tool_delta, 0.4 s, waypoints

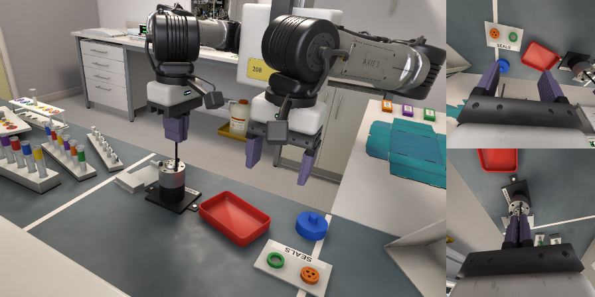R -76 243 524, 0 100 0, -56 0 -83, 3. L 100 225 393, 0 100 0, -87 0 49, 72. Base. Camera 414, 3 46 89, 100 -6 0

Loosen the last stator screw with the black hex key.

R501502502500500499497 L500501500 B500499500
